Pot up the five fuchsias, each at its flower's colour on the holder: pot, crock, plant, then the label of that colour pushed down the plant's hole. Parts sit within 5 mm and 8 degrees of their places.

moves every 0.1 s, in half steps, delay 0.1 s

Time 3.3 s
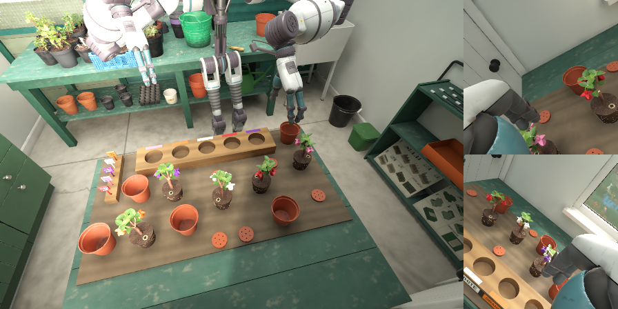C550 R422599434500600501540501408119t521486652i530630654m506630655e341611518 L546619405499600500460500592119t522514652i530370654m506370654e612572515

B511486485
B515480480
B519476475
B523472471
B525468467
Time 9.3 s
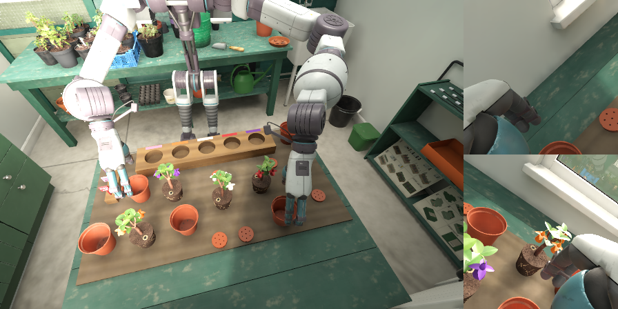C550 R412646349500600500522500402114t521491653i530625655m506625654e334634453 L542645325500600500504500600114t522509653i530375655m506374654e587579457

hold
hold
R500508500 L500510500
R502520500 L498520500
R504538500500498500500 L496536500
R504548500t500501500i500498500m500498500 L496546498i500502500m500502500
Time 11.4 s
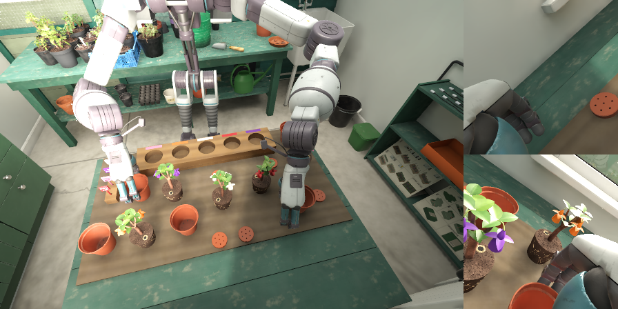C550 R413661349500600500523500403086t521499653i530606655m506605655e335639458 L541660325500600500504500600072t522489653i530396654m506396654e585584456

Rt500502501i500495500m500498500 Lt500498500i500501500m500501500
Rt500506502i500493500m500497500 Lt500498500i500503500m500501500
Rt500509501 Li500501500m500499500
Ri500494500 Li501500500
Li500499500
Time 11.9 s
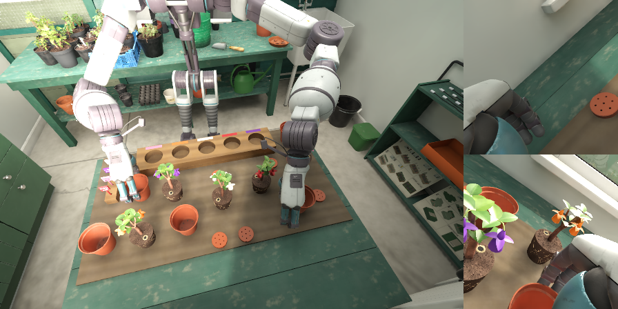C550 R413661349500600500523500403084t521500654i530604655m506604655e335639458 L541660325500600500504500600069t522487653i530398654m506397654e585584456

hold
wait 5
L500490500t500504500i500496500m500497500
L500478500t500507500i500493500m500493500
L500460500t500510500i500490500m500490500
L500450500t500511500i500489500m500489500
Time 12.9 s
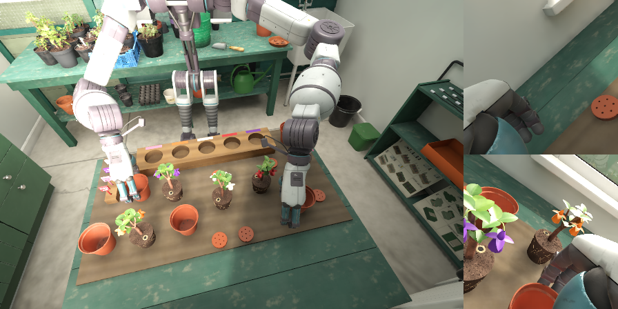C550 R413661349500600500523500403084t521500654i530604655m506604655e335639458 L541656325500600500504500600082t521493653i530391654m506391655e586583456

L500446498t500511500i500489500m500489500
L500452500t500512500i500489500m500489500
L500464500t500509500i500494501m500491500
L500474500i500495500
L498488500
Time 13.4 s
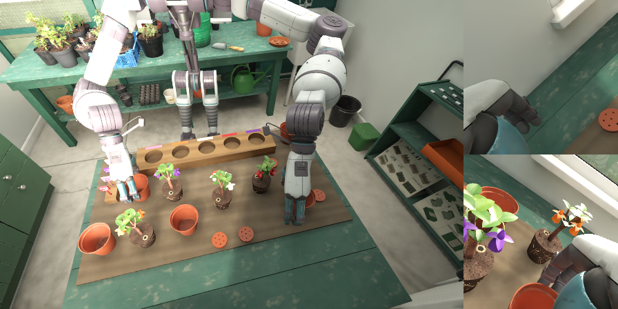C550 R413661349500600500523500403084t521500654i530604655m506604655e335639458 L541644325500600500504500600113t521509653i530376655m506375655e587579457

hold
hold
hold
L515500509
Rt501508501 L533500522e520490525
L561500540e537486547
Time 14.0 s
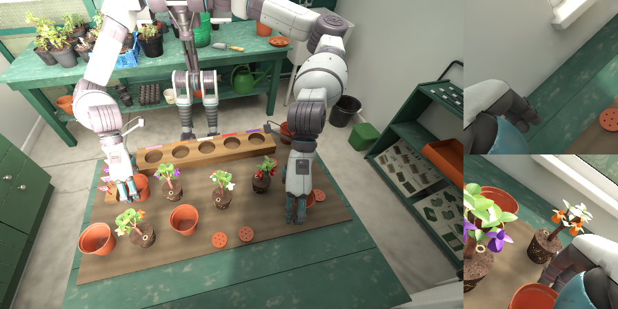C550 R413662349500600500523500403084t521500654i530604655m506604655e335639458 L544644327500600500504500600113t521509653i530375655m506375655e589579459

L577500553500502500500e544486561
L571504549
L548498531500500500500
L521500515
L504502504
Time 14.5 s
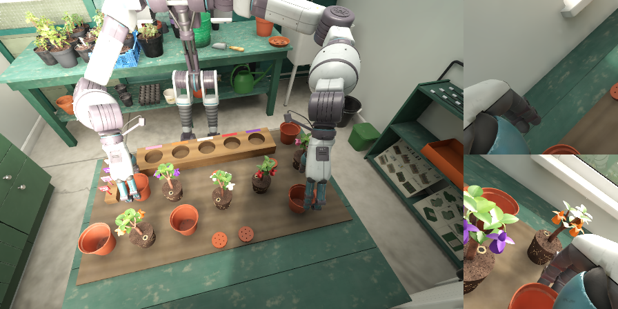C550 R413661349500600500523500403084t521500654i530604655m506604655e335639458 L558644337500600500504500600114t521509653i530375655m506375655e597576470

hold
hold
hold
hold
hold
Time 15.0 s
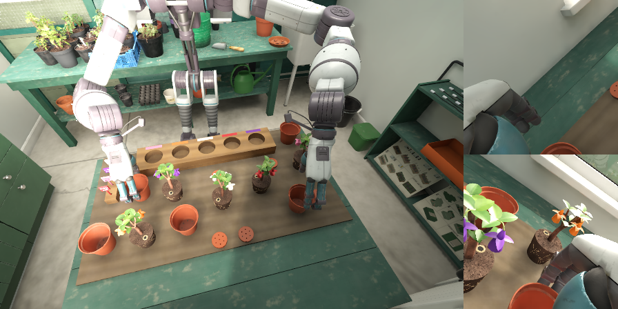C550 R413661349500600500523500403084t522500654i530604655m506604655e335639458 L558644337500600500504500600114t521509653i530375655m506375655e597576470

L502500500
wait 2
L500500500
hold
L498508500
L494522502
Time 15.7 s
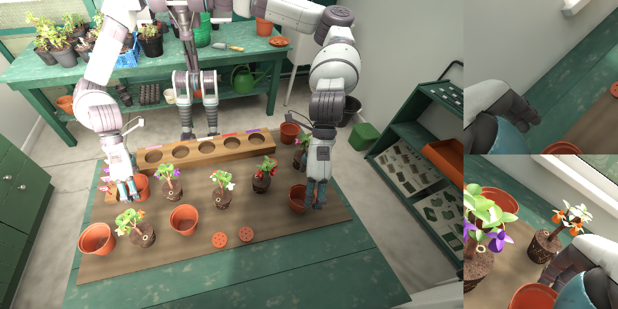C550 R413661349500600500523500403084t522500654i530604655m506604655e335639458 L558644337500600500504500600114t521509653i530375655m506375655e597577470

L492540501t500497500i500504500m500503500
L494558502t500496500i500505500m500505500
L496558502t500496500
L498546500t500497500m500501500
L498524500t500500499i500501500m500501500
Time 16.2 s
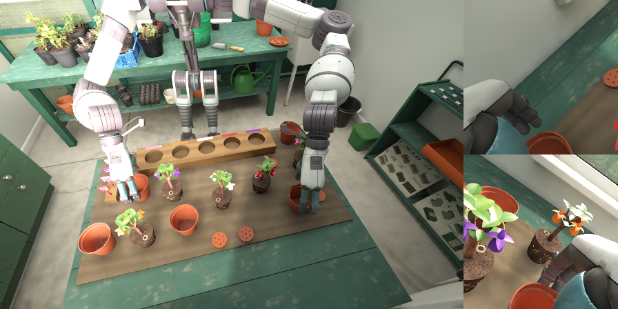C550 R413661349500600500523500403084t522500654i530604655m506604655e335639458 L557657337500600500504500600104t522504654i530380655m506379655e595581469

L500510500t500497500i500504500m500504500
Lt500494500i500507500m500508500
Lt500491500i500510500m500510500
Lt500489500i500511500m500511500
Lt500489500i500510500m500511500
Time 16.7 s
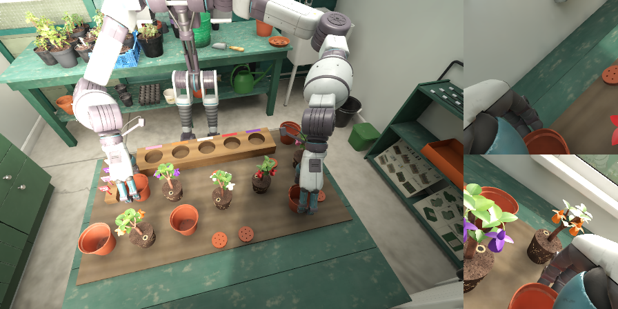C550 R413661349500600500523500403084t522500654i530604655m506604655e335639458 L557658337500600500504500600086t522496653i530390655m506389655e595582469

Lt500499500i500499500m500499500
Lt500495501i500500501m500499500
Lt500491501i500502501m500500499
Li500505500
Lt500492500i500506500m500504500
hold
Lt500492500m500504500
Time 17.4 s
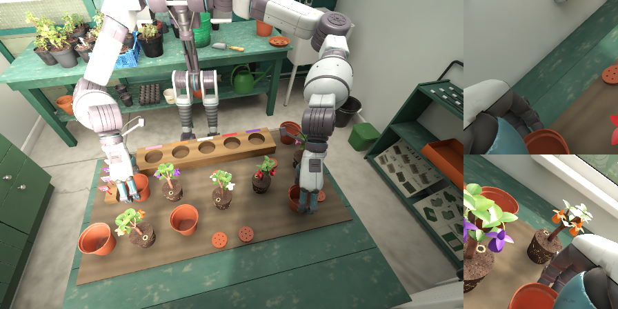C550 R413662349500600500523500403084t522500654i530604655m506604655e335639458 L557658337500600500504500600083t522494653i530391655m506389655e595582469

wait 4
L498500500
hold
hold
hold
R500482500 L500484500
R502460500 L500462500e504480502
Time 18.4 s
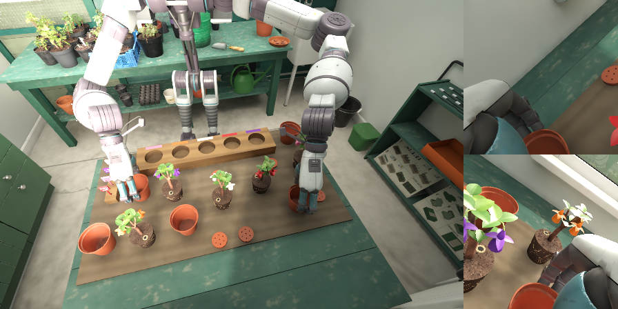C550 R413661349500600500523500403084t522500654i530604655m506604655e335639458 L557658337500600500504500600083t522494653i530391655m506390654e595582469

R504424504 L498428502e510468507
R507400511 L495402508500502502500e513464511
R514388523 L493390520502506502500e517464517
R526388536 L490382527500506500500e518462523
R542412559 L483388541500508500500e520464531
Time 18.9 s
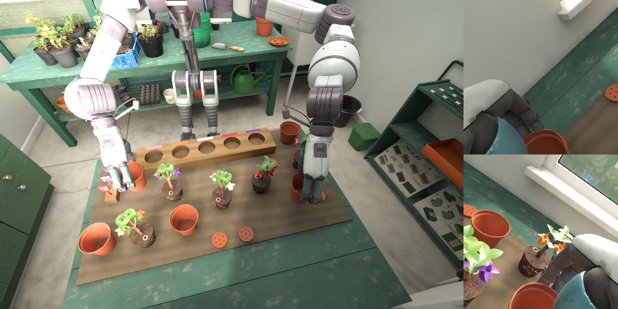C550 R414642351500600499522500403084t522500654i530604655m506604655e335633452 L556639339500600500506500600083t522494653i530391655m506390654e598574472

R557444580502500500500 L476398554502508500500e521468538
R566482593 L469412572502508500500e525470548
R569512597 L462428586502508500500
R571534597 L459446597502508502500
R569544597 L455462603502508502500
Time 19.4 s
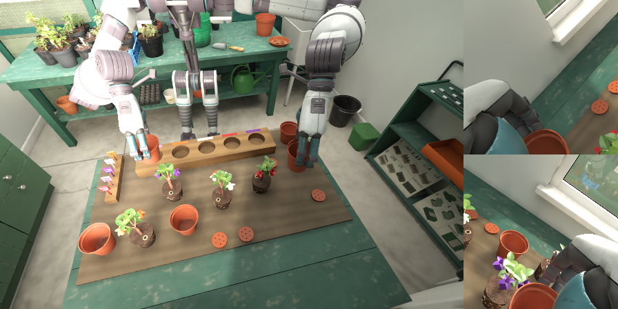C550 R431631374500600499522499403084t522500654i530604655m506604655e341637452 L548613357501600499514500599083t522494653i530391655m506390654e605565486

R564550591e524540526 L452480609502508502500
R559550580e522536526 L450492611502510502500
R540546557 L450506611502508500500
R522536532 L452516609502508500500
R509520513 L453532607502508502500
